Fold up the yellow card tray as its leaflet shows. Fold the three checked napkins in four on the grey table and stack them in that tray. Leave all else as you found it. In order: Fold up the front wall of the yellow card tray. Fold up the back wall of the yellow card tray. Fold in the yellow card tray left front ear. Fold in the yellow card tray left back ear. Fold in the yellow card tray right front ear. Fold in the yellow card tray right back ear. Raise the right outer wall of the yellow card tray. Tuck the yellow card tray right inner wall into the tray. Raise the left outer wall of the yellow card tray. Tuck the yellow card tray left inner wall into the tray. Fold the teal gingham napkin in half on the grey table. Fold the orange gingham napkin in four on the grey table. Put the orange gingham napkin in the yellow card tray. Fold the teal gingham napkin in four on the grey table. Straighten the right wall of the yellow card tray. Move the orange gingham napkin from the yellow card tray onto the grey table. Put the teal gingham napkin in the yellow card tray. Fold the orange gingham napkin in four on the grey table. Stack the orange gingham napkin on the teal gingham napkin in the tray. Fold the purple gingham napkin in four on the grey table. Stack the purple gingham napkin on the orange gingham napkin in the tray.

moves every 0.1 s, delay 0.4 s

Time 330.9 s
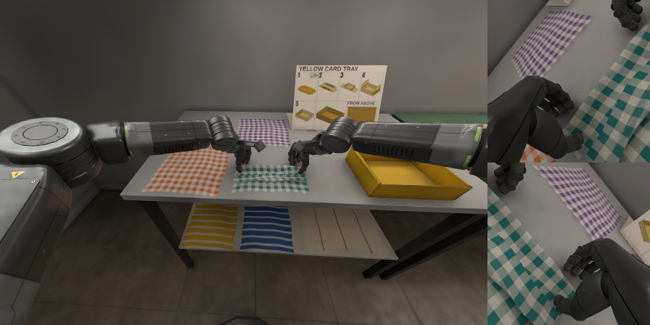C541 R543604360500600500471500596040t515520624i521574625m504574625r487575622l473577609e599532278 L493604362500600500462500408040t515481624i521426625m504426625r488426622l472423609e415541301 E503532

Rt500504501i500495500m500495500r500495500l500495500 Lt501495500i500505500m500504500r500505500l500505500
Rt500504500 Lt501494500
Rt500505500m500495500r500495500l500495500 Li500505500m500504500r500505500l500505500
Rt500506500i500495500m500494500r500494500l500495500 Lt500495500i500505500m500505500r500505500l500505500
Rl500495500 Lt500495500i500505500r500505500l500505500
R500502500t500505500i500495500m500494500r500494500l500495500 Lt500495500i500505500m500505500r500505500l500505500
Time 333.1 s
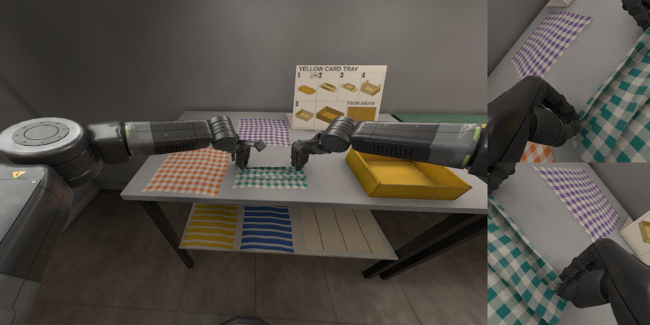C541 R543604360500600500470500596001t515535626i522552626m504550626r487547621l472550609e599532278 L493604362500600500461500408000t515464625i521450625m504449626r487452622l472450609e415541301 E503532

Rm496486492
Lt505463480
L498504499
hold
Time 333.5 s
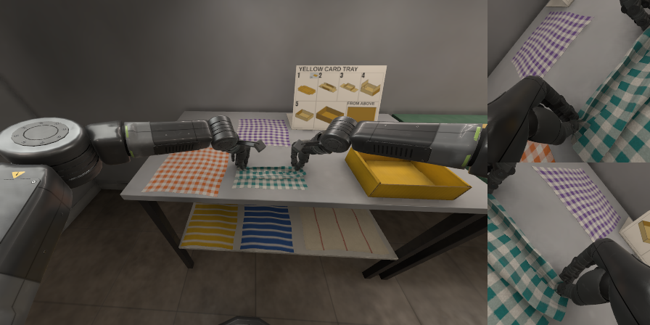C541 R543604360500600500471500596000t516538625i522553626m509552627r487547621l472549609e599532278 L493604362500600500461500408000t515461624i521449626m504449625r488453622l472451609e415541301 E503532

hold
L498503499
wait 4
R500497498 L499498499
R500492497 L499493498
R499483496500501499500 L499484496500501501500
R499476493 L499476494
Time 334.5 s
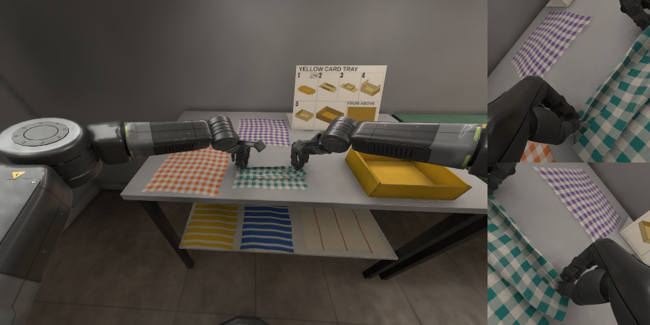C541 R543604360500600500470499596000t515538625i522553626m507553627r487547621l472549609e599532278 L493604362500600500461500408000t516461624i521449626m504449625r488453622l472451609e415541301 E503532

R498472490 L500471491
R499472489 L499471489
R499472488e503488492 L499473488
R499473487e503487491 L499473487
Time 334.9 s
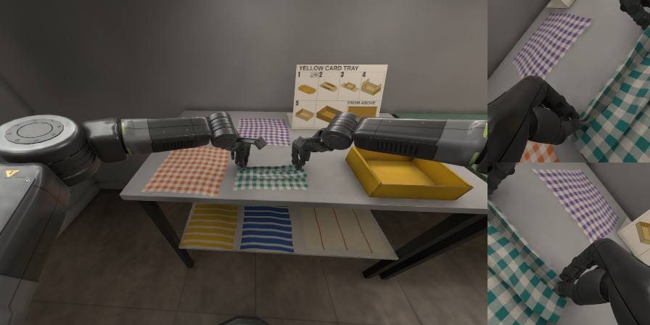C541 R543601359500600500471500596000t516539625i522553626m507553627r487547621l472549609e599531277 L493601361500600500461500408000t516461624i521449626m504450625r488453622l472451609e414540300 E503532

R498473485e504488490 L499473486
R498474485e504489490 L499473485
R499473486e504490490 L499473486
R499473486e502489491 L499473486e497484494
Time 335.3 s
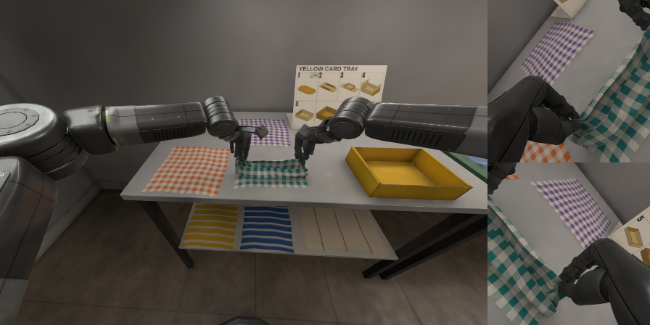C541 R543590355500600500472500596000t516539625i522553626m507553627r487547621l472549609e601526274 L493591358500600500461500408000t516461624i521449626m504450625r488453622l472451609e413535299 E503532

R499475486 L499475486
R498476488 L499476487
R499481490 L499482489
R499486492 L499486492
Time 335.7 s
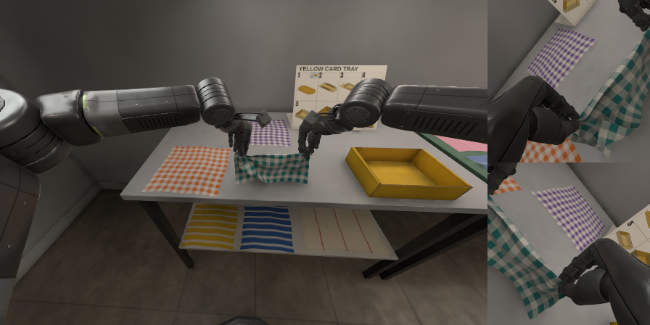C541 R542580350500600500471500596000t516539625i522553626m507553627r487547621l472549609e603521269 L493580353500600500461500408000t516461624i521449626m504450625r488453622l472451609e411529296 E503532

R499492495499500500500 L499493496
L499496498
hold
hold
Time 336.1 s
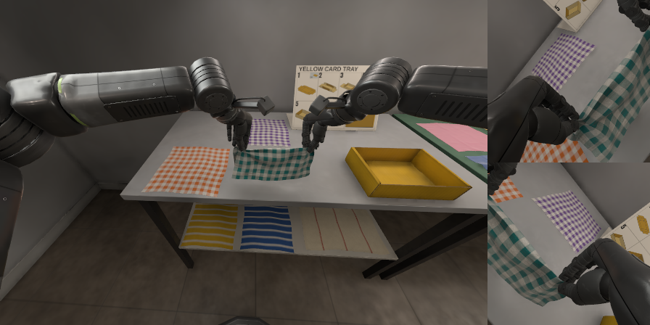C541 R542570345501600500471500596000t516539625i522553626m507553627r487547621l472549609e604518265 L492570348500600500461500408000t516461624i521449626m504450625r488453622l472451609e409524294 E503532

hold
hold
hold
hold
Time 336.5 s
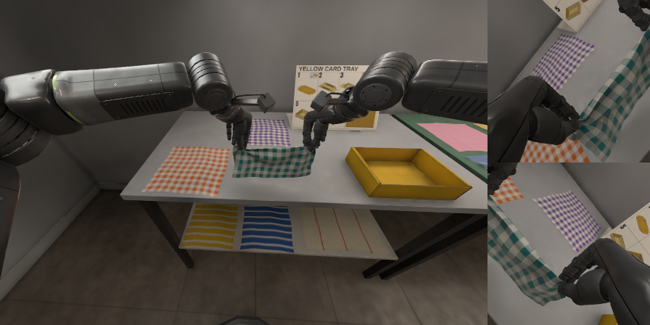C541 R542569344501600499471501596000t516539625i522553626m507553627r487547621l472549609e604517265 L492569347499600500461500408000t516461624i521449626m504450625r488453622l472451609e409523293 E503532

hold
hold
hold
hold
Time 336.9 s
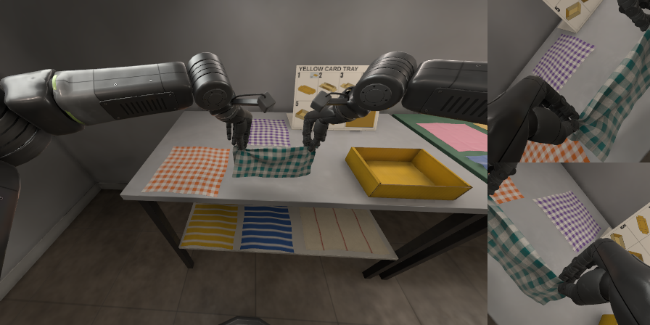C541 R542569344501600499471501596000t516539625i522553626m507553627r487547621l472549609e604517265 L492569347499600500461500408000t516461624i521449626m504450625r488453622l472451609e409523293 E503532

hold
hold
hold
hold
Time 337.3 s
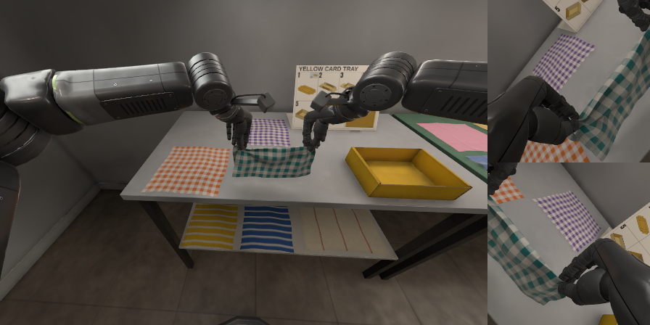C541 R542569344501600499471501596000t516539625i522553626m507553627r487547621l472549609e604517265 L492569347499600500461500408000t516461624i521449626m504450625r488453622l472451609e409523293 E503532

hold
hold
hold
hold
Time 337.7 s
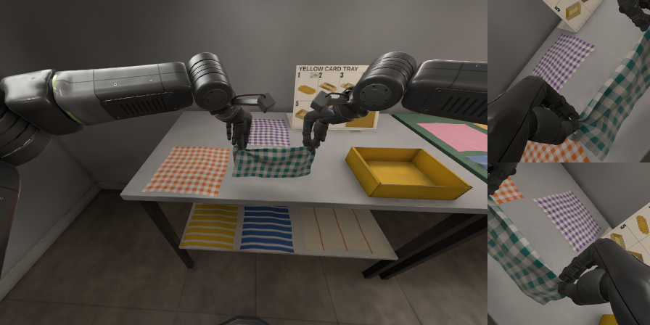C541 R542569344501600499471501596000t516539625i522553626m507553627r487547621l472549609e604517265 L492569347499600500461500408000t516461624i521449626m504450625r488453622l472451609e409523293 E503532

hold
R499503499 L499503499
R499507499 L499507499
R500513499 L499513500
R500516500501500500500 L500516500
R500519502 L500520502500500499500
